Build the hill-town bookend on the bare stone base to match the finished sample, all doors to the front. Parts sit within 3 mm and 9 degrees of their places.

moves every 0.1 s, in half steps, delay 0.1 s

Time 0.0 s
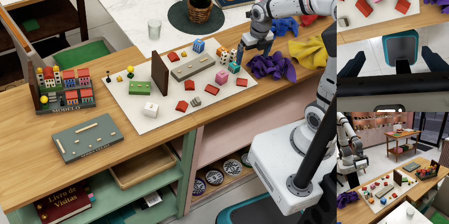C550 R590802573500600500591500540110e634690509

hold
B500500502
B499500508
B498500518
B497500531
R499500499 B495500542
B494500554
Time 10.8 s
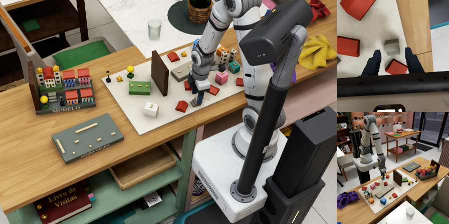C550 R541848563500600500533500406045e560703534

R501520499501490501500
R503528500500492500500
R501530501
R500526500
R500520500
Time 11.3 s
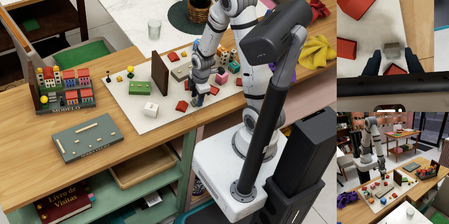C550 R541855563500600500538500407045e557708540

hold
R500502500
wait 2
R500500500500500500460
R500500500500500500460
R500500500500500500460
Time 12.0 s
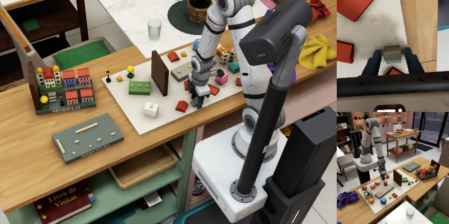C550 R541857563500600500538500407045e556708541

R500500500500500500460
hold
hold
R500496500
R499478499500498500500
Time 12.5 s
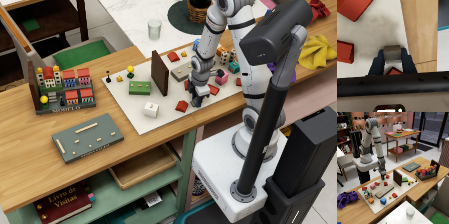C550 R541857563500600500538500407029e556708541

R493456496500496500500
R479434487500490500500
R463424480500484500500
R444428471500478500500
R430442465500470500500
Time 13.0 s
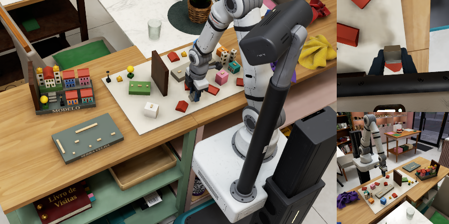C550 R535842560500600501546501411029e561699525

R420458461500466500500
R417470458499464501500
R414480455499464501500
R414488455499462501500
R413494457500462500500
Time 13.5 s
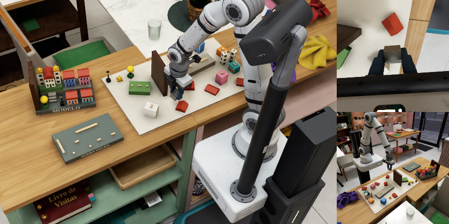C550 R514833549500600501572501430029e555698515

R411498455500462500500
R411500455497462500500
R411504455499462501500
R413508457499464501500
R414508455499464501500
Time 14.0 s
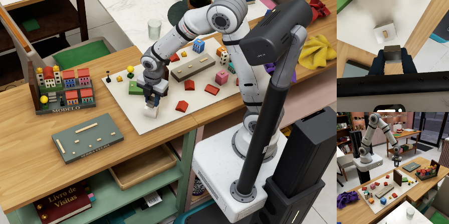C550 R490832537500600501591500459029e543702511

R414510455499462501500
R414510455500462500500
R414512455500462500500
R411512455499462501500
R413512457499464501500
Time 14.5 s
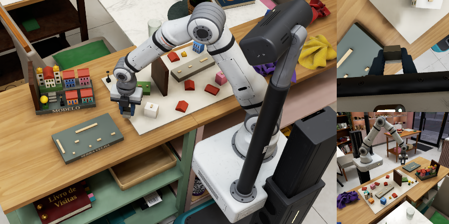C550 R467835525500600500600500493029e528711507

R414512455499464501500
R414514455499462501500
R414514455500462500500
R414516455500464500500
R416518457499464501500
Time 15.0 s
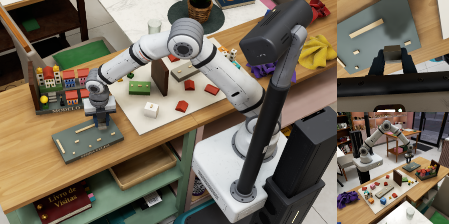C550 R444839513501600500596499527029e514723501

R423522461499466501500
R432524465499472501500
R454524475501480501500
R472520486501488501500
R489512494
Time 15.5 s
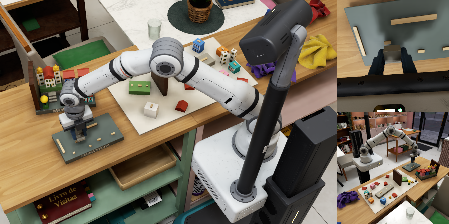C550 R427845504501600500586499551029e504736498

hold
hold
hold
R501508501499500501500
R500518503
